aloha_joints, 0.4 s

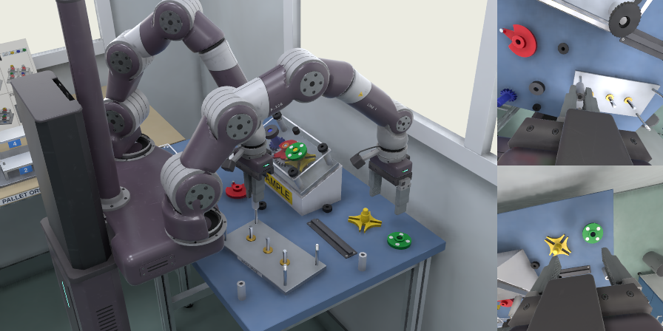R joints 8 35 24 72 0 49 -8, 533 -256 112, 1 0 -100, 0 -100 0, 80. L joints -47 16 25 113 -1 26 57, 286 -50 105, 1 0 -100, 16 -99 0, 16. Torso joints 661. Base. Camera -339 -1153 998, 41 74 -54, 86 -51 -4
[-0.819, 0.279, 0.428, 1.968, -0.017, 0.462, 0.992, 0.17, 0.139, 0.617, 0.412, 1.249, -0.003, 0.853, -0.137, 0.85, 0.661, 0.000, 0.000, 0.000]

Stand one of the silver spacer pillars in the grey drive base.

[-0.820, 0.354, 0.476, 1.940, -0.022, 0.365, 0.998, 0.00, 0.139, 0.617, 0.412, 1.249, -0.003, 0.853, -0.137, 0.85, 0.661, 0.000, 0.000, 0.000]
